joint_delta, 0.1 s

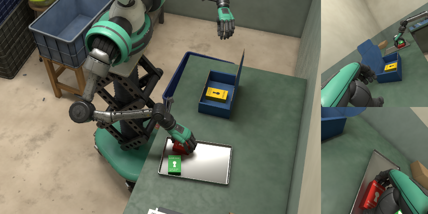R joints -12 49 6 122 38 -65 19, 421 -334 882, -1 -2 -100, 100 5 -1, 70, tips 16 5 125, 21 90 126, 4 91 125, -13 90 122, -27 84 111. L joints -22 69 23 114 125 -57 -56, 395 271 1016, 10 -43 -90, -50 76 -42, 45, tips 15 -17 124, 21 -77 125, 4 -77 125, -12 -77 121, -28 -79 109. Torso joints 310. Base. Camera 776 -1335 2409, -27 58 -77, 92 39 -3

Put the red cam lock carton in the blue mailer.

R501509516516514481505485t500511500i500493500m500496500r500499500l500504498 L499499501500500499500499t500500500i500500500r500500500l500501500
